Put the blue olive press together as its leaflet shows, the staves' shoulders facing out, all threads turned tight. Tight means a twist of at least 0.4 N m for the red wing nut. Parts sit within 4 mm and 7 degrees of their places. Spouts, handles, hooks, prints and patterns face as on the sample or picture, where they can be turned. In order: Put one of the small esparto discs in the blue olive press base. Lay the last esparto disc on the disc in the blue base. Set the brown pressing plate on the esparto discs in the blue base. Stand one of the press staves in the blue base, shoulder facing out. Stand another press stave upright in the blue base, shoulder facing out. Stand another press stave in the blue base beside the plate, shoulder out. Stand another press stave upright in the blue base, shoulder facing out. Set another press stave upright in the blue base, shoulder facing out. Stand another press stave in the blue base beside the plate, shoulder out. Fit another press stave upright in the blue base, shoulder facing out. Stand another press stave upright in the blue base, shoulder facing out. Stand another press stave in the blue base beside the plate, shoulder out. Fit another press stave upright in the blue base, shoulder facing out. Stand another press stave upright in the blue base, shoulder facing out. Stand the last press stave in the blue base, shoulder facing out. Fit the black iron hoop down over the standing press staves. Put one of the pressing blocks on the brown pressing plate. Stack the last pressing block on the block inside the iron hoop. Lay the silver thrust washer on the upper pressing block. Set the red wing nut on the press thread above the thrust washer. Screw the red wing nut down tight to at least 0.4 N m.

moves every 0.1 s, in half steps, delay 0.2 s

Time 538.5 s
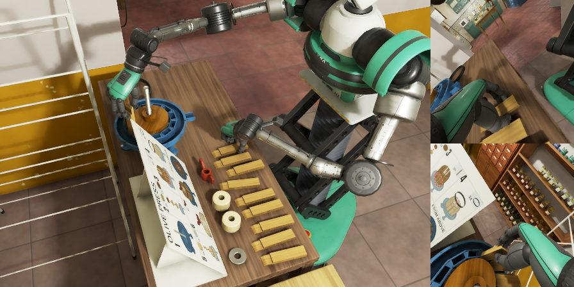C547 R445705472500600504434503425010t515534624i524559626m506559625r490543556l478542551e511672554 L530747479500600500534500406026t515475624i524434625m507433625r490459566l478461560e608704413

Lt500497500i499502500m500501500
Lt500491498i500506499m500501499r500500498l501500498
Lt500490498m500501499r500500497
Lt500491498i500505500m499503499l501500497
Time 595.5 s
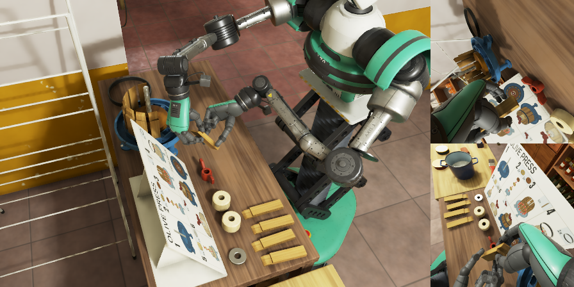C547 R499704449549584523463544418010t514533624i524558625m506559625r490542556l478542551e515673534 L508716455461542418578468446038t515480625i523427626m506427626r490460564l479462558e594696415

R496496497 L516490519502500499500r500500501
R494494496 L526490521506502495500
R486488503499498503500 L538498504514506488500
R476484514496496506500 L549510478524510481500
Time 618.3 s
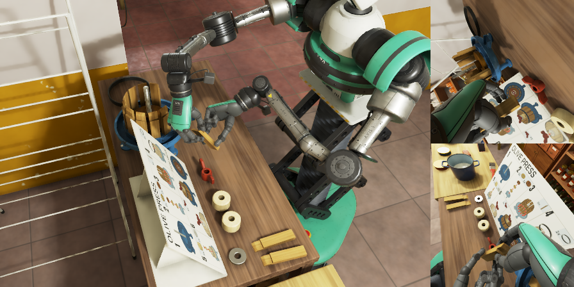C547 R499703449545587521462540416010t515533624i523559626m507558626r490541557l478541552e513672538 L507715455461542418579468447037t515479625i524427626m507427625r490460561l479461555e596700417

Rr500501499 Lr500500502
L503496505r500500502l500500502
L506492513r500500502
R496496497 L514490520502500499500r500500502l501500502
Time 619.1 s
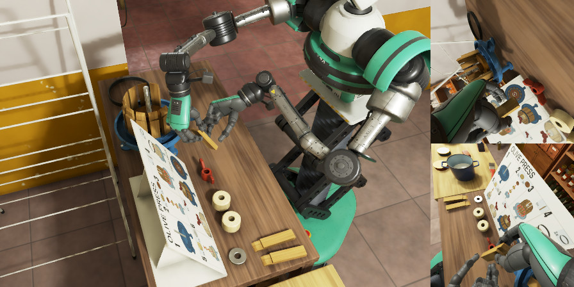C547 R498702450545587520462539416010t515533624i523559626m506558626r490542556l478542551e513671537 L512713458461546420577468444037t515479625i524427626m507427625r490460566l479461559e597700417

R466478566495510521500 L556522423530512476500
R462480586494510523500 L558528415532512475500
R462482595492510524500 L560528414532512475500
R459482598491512527500 L559528413532512475500
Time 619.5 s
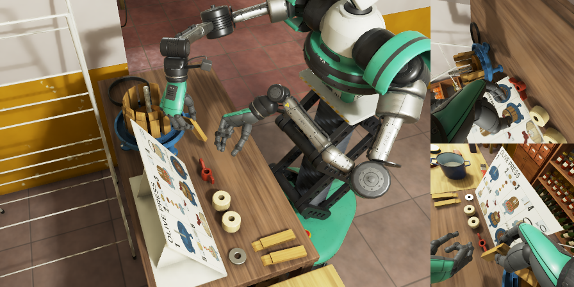C547 R490698461533593514453529417010t515533624i523559626m506558626r490542556l478542551e511672552 L523719444464567435567469432037t515479625i524427626m507427625r490460566l479461560e615696403

R461484597493512526500 L558528411532512475500
R460482596492510524500e517490606 L558530411532512475500
R461484593492510524500 L558530411532512475500
R466494584494510523500 L557530412532512475500
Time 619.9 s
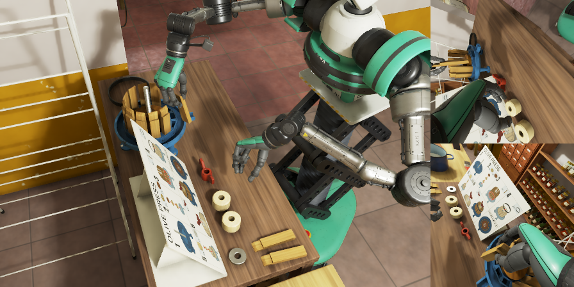C547 R481695481516599506442514420010t515533624i523559626m506558626r490542556l478542551e512672574 L536726427472585455555476420037t515479625i524427626m507427625r490460566l479461560e636685393

R470508571495508521500 L557530412534512474500
R473520554495506513500 L557532412534512474500
R476528537 L555532413535512476500
R478526524499502503500 L549528420531512478500
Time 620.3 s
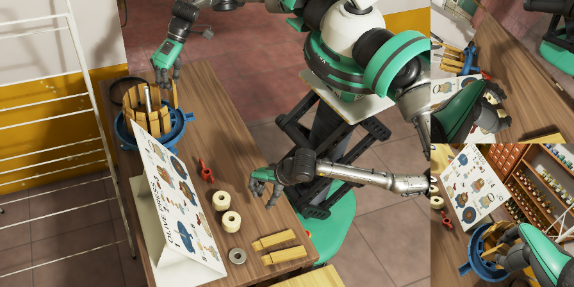C547 R474696496501600501436501423010t515533624i523559626m506558626r490542556l478542551e519670591 L549732409486597478544487411037t515479625i524427626m507427625r490460566l479461560e646676391

R480520519 L544526431526512480500
R485512514 L532518453520508486500
R490506507 L522510471511504490500
R497502504 L510504488504502494500
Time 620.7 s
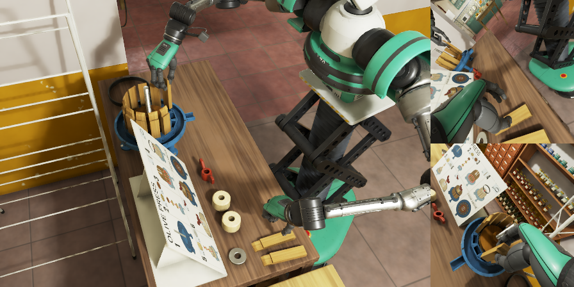C547 R470700501500600500435500424010t515533624i523559626m506558626r490542556l478542551e521671594 L558738395497600499537500407037t515479625i524427626m507427625r490460566l479461560e644678391

L503502496
hold
Rt499508498i500496499r500501499 L500500500500500500500
hold
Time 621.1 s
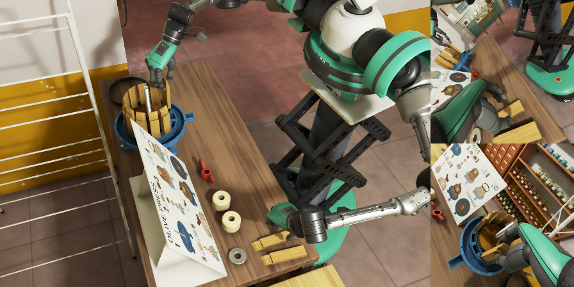C547 R469700501500600500435500424010t515533624i523559626m506558626r490542556l478542551e521671594 L559738394500600501536500407037t515479625i524427626m507427625r490460566l479461560e643679392

hold
hold
R500500500500498500500 L500502500
R499500498501498502500 L500508500
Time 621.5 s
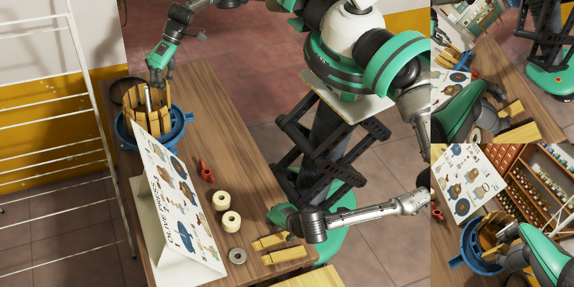C547 R469700501500600500435500424010t514533624i524558626m506558626r490543556l478542551e521671594 L559739394500600501536501407037t515479625i524427626m507427625r490460566l479461560e643679392

R499502498501496502500 L500516500500502500500
R499504498 L502522499
R499508498500498500500 L500526500500502500500
R499510498501498502500 L500526500498502501500
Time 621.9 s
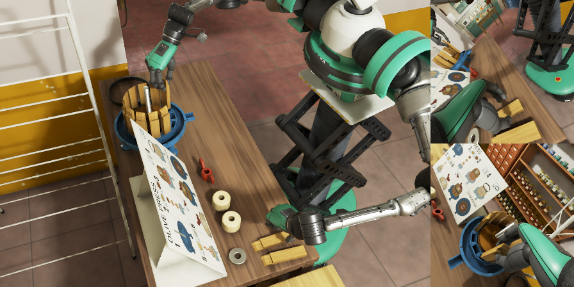C547 R469701501499600501437500422010t514533624i524558626m506558626r490543556l478542551e521671594 L559741394500600501535501406037t515479625i524427626m507427625r490460566l479461560e643680392

R500510500 L500522500
R500510500 L500516500
R501510502 L500510500
R501508502 L500506500t500496500i500504500m500503500
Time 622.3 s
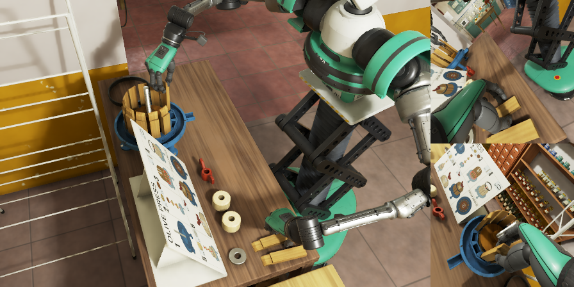C547 R469703501498600501438500422010t514533624i524558626m506558626r490543556l478542551e521672594 L559746394500600500534500406037t515479625i524427626m507427625r490460566l479461560e642682393

R500506500 Lt500494500i500506500m500508500
R500504500 Lt500494500i500506500m500505500
Lt500494500i500507500m500505500
Lt500499500i500502500m500501500
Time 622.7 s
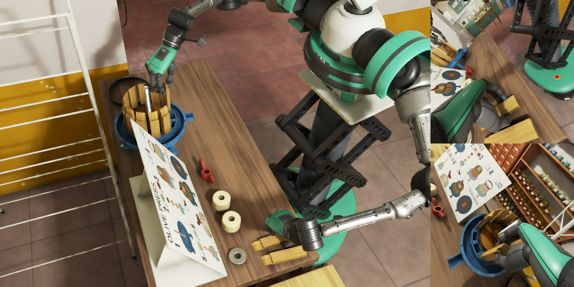C547 R469705501499600501438500422010t514533624i524558626m506558626r490543556l478542551e521672594 L559747394500600500534500406027t515475625i524432626m507433625r490460566l479461560e642682393

Rt501508497 Lt501495498i499503499m500503499r500500499l500500499
Lt501490497i499504498m499504498r500500497l500500497
hold
Li499505499m500504499r500500497l501500497
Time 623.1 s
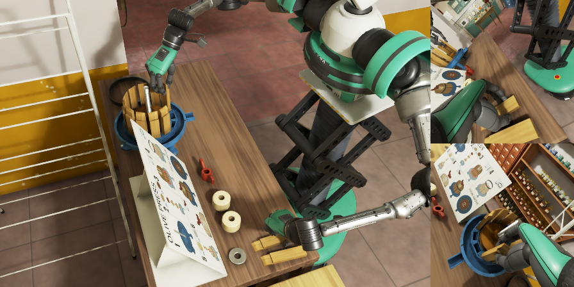C547 R469705501498600501438500422010t515533624i524558626m506558626r490543556l478542551e521672594 L559747394500600500534500406025t515473624i524434626m506434625r490460565l479461558e642682393

Lr500500497l501499497
hold
Lr500500497l500500498
R500502500 L501496502r500500497l500500498
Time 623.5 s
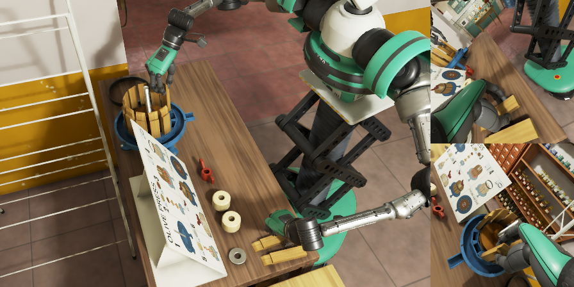C547 R469705501498600501438500422010t515533624i524558626m506558626r490543556l478542551e521672594 L559747394500600500534500406024t515473624i523434626m507434625r490460561l479460555e642682393

R500508500500502500500 L501490502
R500516500 L499478503t500491498r500499497l500499498
R502520499501504502500 L496466504496500502500e508480494
R500516500 L487458518492496506500
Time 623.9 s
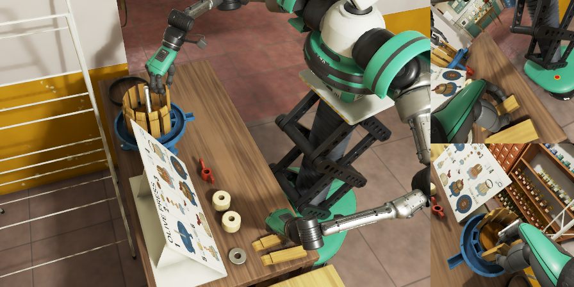C547 R469707501498600501437500422010t515533624i524558626m506558626r490543556l478542551e521673594 L559745394500600500534500406024t515473624i523434626m507434625r490460558l479460552e642682392

R500510500500502500500t501506499i499497499m500497499 L476456532487494511500
R501506502500502500500t500502500i500499500m500499500 L464460549480492514500i500505499m499505498r499499499l500499499
Rt500499500i500501500m500501500 L452464562474490520500
Rt500499500i500502500m500501500 L448470570471488523500
